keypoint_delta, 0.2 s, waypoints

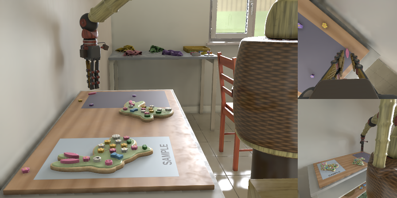R -264 293 1399, -1 100 1, -68 -1 73, 24. Base. Camera 353, 0 25 97, 100 1 0

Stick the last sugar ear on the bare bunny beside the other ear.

R498510500 B500500500
